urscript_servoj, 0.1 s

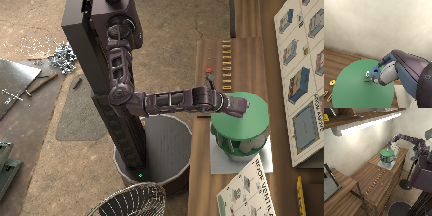R joints 85 90 -77 83 109 -56 15, 474 -464 294, 13 48 -87, 96 -28 -1, 13, tips 13 21 104, 12 56 105, 6 37 54, -8 36 48, -18 35 44. Torso joints 757. Base. Camera 379 -1284 1356, -13 62 -77, 98 -2 -18
servoj([1.4771, 1.5670, -1.3473, 1.4562, 1.9057, -0.9736, 0.2648])
rq_move(214)
set_thumb([0.013, 0.021, 0.104])
set_index([0.012, 0.056, 0.105])
set_middle([0.006, 0.037, 0.054])
set_ring([-0.008, 0.036, 0.048])
set_little([-0.018, 0.035, 0.044])
set_torso([0.757])
set_base([0.000, 0.000, 0.0000])

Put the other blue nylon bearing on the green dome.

servoj([1.4682, 1.5638, -1.3480, 1.5044, 1.8832, -0.9457, 0.3202])
rq_move(255)
set_thumb([0.013, 0.029, 0.103])
set_index([0.013, 0.048, 0.103])
set_middle([0.006, 0.038, 0.054])
